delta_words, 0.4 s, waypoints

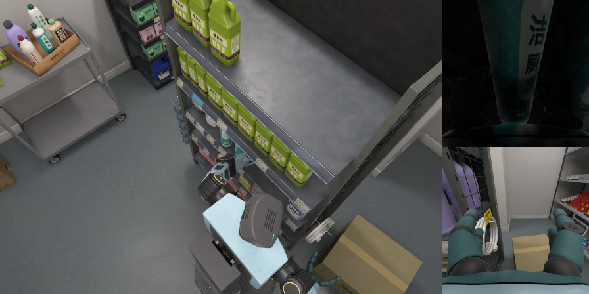R 423 1549 219, 77 0 64, 64 0 -77, 112, tips 19 -67 131, 19 67 130, -19 67 130, -19 -67 131. L 415 1556 913, 87 0 49, 49 -1 -87, 53, tips 19 34 130, 19 -36 131, -19 -36 131, -19 34 131. Base. Camera 1655, -3 88 48, 100 3 0

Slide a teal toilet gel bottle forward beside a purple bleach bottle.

R right 0 tipaway 0t500499500i500500500r500500500 L left 129 up 3 near 84 cw 6 close 14t500479495i500536488m500535488r500466489 B500500500
